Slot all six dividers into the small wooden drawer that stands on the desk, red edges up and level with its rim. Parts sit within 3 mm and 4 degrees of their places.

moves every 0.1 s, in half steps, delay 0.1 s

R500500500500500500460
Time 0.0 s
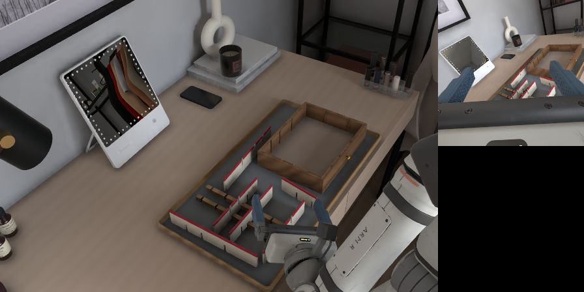C542 R522670400491507599597525507110e585599371

R498504503497504498460
R497508508493510492460
R496514512490516487460
R495520516485522483460
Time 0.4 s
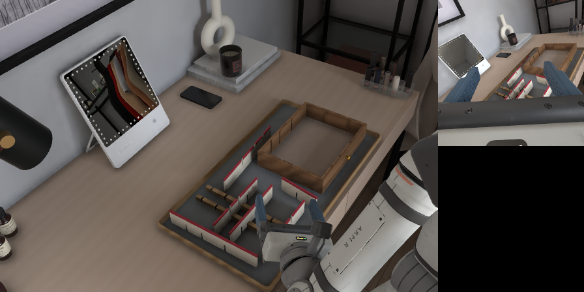C542 R522672401496510599598522501089e584599370

R493524520480526480460
R490528523479526479460
R490528523477526480460
R489530521475526483463
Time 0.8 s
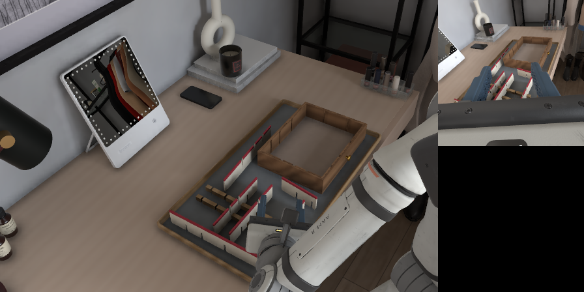C542 R520677406517523596598507481053e577600368

R486530522472524484500
R486532525471522485500
R485532526470522487500
R484532528470522490500
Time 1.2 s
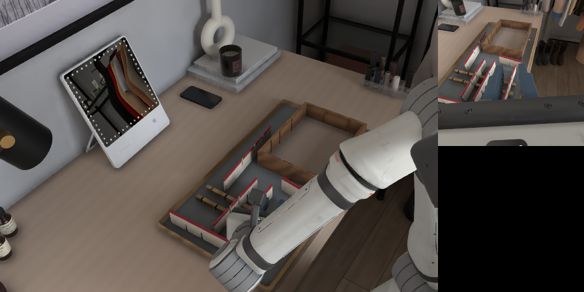C542 R518682410534537587594492467021e568601369

R481534528469522491500
R481534531468520493500
R478536536466520494500
R475536539466520499500
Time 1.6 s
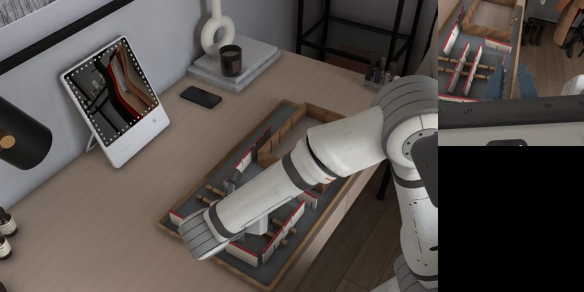C542 R514690417551553567586475455020e559603372

R473538542464518500500
R475536546465516503500
R474536551467516507500
R472536556467516510500
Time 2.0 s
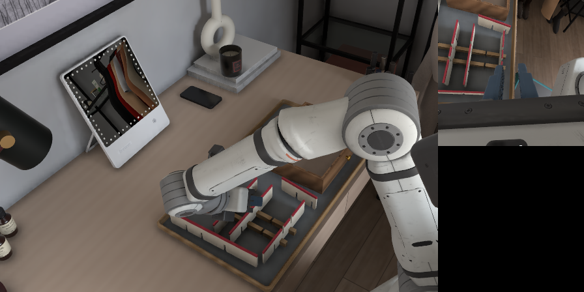C542 R508698426558568544580464452020e550606379

R471538564465516513500
R472538572467514517500
R475538579469514521500
R475536585472512524500
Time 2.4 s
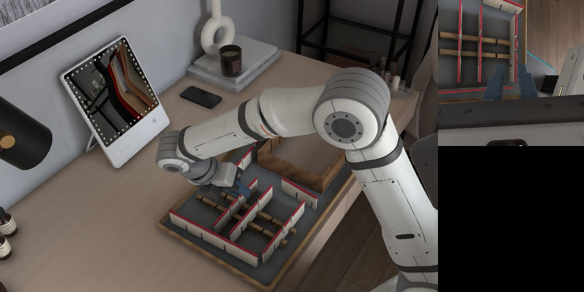C542 R503705438555580522578460452020e543611391

R478532594473512525500
R482530602477510527500
R490524608481510531500
R496518608486510532500
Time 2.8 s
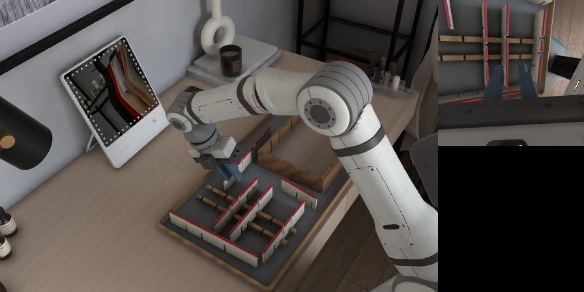C542 R498713460538592499581466453020e540617406

R503512608488508531500
R509512610492508530500
R515512612495508529500
R520514609498506529500
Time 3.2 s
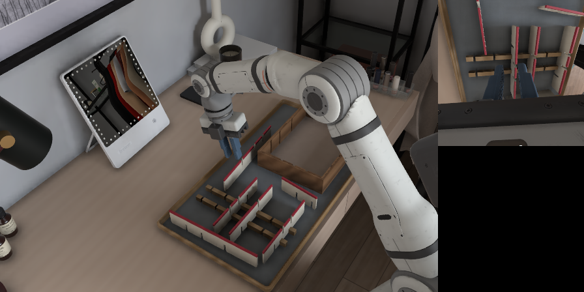C542 R499716483517598489584480450020e543623420

R525516602501506526500
R527516593502506524500
R524516574503504520500
R520518553505502514500
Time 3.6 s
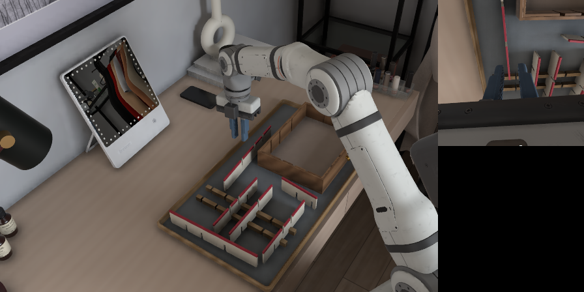C542 R504719504498599488584495446020e548630433

R512514530504502508500
hold
R500500503
hold
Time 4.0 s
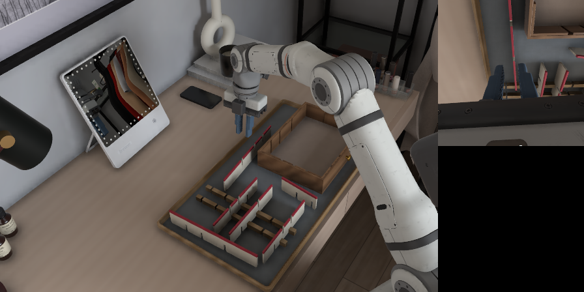C542 R507722509493599490584500445020e551633437

hold
R502516497
R504542495
R505570496500502500500
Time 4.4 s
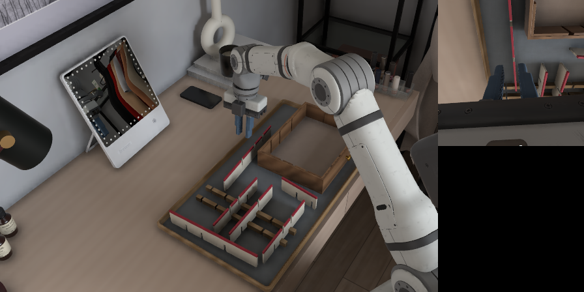C542 R507724509493599490584500445020e551633437

R503584500
R501580498
R501566498
R501550498
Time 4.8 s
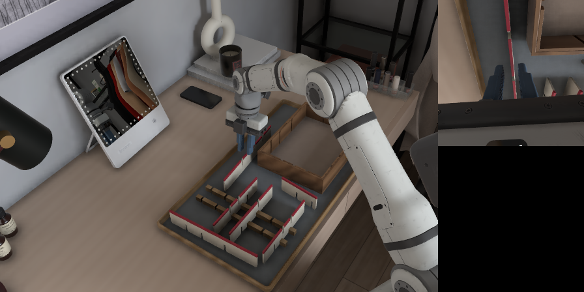C542 R507740509493599490583500444020e549638441

R500536500
R500522500
R500508500
hold
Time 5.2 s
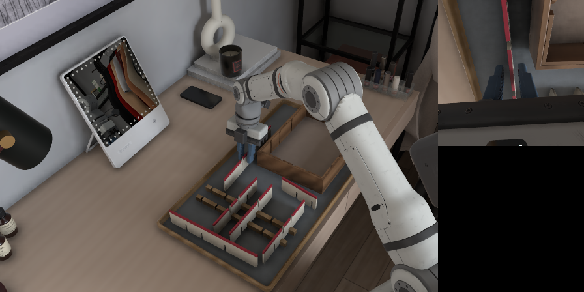C542 R507746509493599490583500444020e548641443

hold
R500500500500500500480
hold
hold
hold
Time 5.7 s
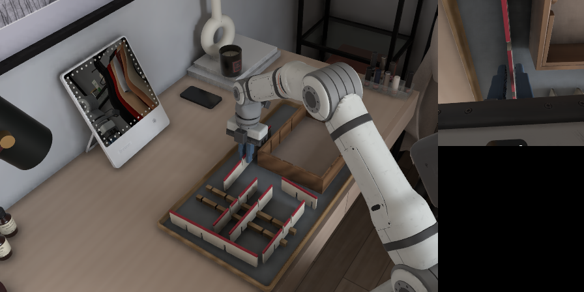C542 R507747509493599490583500444012e548641443

hold
hold
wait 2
R500474500
R500444500
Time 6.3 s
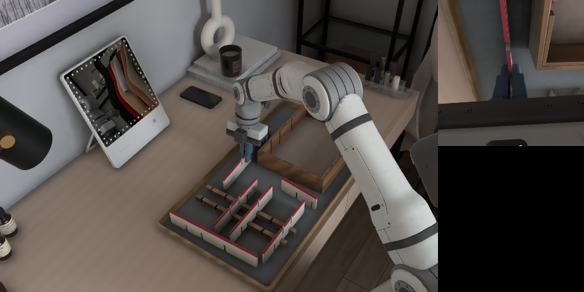C542 R507747509493599490583500444003e548641443

R503414500501502498500
R506404499500506500500
R512416501500520500500
R522440501500532500500
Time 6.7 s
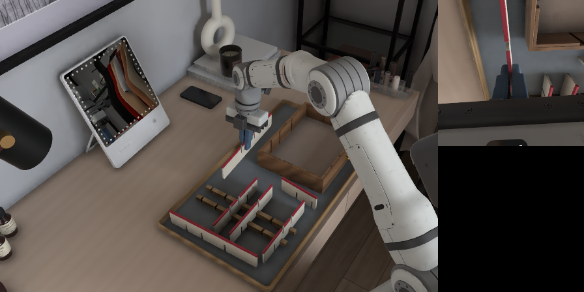C542 R508732509493599491582500443003e550635439

R526466502500538500500
R528484503500540500500
R526494505500540500500
R526500505498540499500
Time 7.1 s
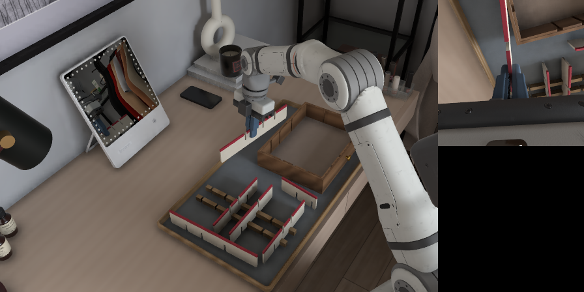C542 R512723509491599493565501424003e555629436

R525498504500538500500
R526498502500538500500
R526498502500540500500
R528500503500540500500
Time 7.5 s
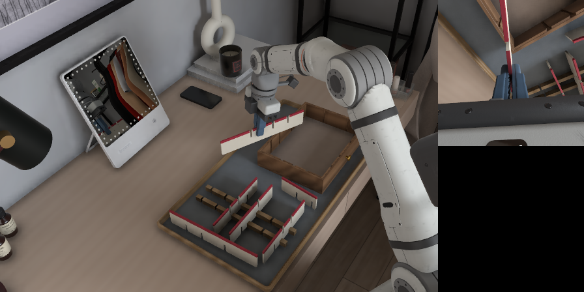C542 R518723510489599496541500409003e558627435

R526500505500538500500
R528498503500538500500
R528500503500540500500
R528500503500540500500
